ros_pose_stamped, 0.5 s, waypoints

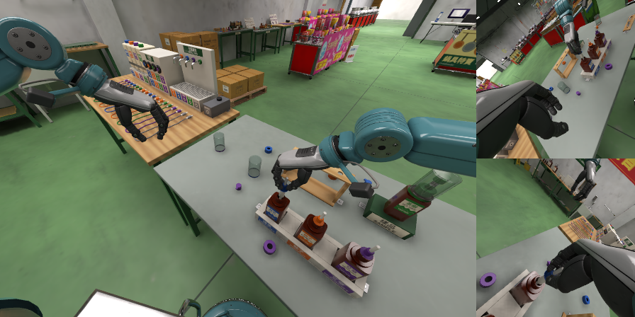R 428 -54 995, 0 3 -100, 31 95 2, 5, tips 15 37 124, 24 57 125, 6 57 125. L 440 310 1093, -1 0 -100, -57 82 0, 26, tips 15 -26 125, 23 -67 125, 6 -67 125. Base. Head 12 45. Camera 158 17 1340, 70 15 -70, 21 -98 0
right_pose: {position: {x: 0.4282, y: -0.0541, z: 0.9947}, orientation: {x: -0.157, y: -0.987, z: -0.013, w: 0.004}}
right_gripper: {position: 0.0048}
right_thumb: {thumb_x: 0.0149, thumb_y: 0.0370, thumb_z: 0.1241}
right_index: {index_x: 0.0240, index_y: 0.0570, index_z: 0.1252}
right_middle: {middle_x: 0.0056, middle_y: 0.0567, middle_z: 0.1251}
left_pose: {position: {x: 0.4404, y: 0.3097, z: 1.0927}, orientation: {x: 0.299, y: -0.954, z: 0.000, w: 0.003}}
left_gripper: {position: 0.0256}
left_thumb: {thumb_x: 0.0149, thumb_y: -0.0264, thumb_z: 0.1248}
left_index: {index_x: 0.0233, index_y: -0.0669, index_z: 0.1249}
left_middle: {middle_x: 0.0061, middle_y: -0.0671, middle_z: 0.1252}
base: {forward: 0.0000, left: 0.0000, turn_left: 0.000}
head: {pan: 0.210, tilt: 0.778}

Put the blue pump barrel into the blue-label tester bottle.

right_pose: {position: {x: 0.4282, y: -0.0541, z: 0.9541}, orientation: {x: -0.157, y: -0.988, z: -0.014, w: 0.004}}
right_gripper: {position: 0.0000}
right_thumb: {thumb_x: 0.0154, thumb_y: 0.0479, thumb_z: 0.1203}
right_index: {index_x: 0.0226, index_y: 0.0505, index_z: 0.1228}
right_middle: {middle_x: 0.0055, middle_y: 0.0519, middle_z: 0.1231}
left_pose: {position: {x: 0.4408, y: 0.3091, z: 1.0922}, orientation: {x: 0.299, y: -0.954, z: 0.000, w: 0.003}}
left_gripper: {position: 0.0264}
left_thumb: {thumb_x: 0.0148, thumb_y: -0.0265, thumb_z: 0.1248}
left_index: {index_x: 0.0243, index_y: -0.0670, index_z: 0.1249}
left_middle: {middle_x: 0.0061, middle_y: -0.0670, middle_z: 0.1248}
base: {forward: -0.0001, left: -0.0002, turn_left: 0.000}
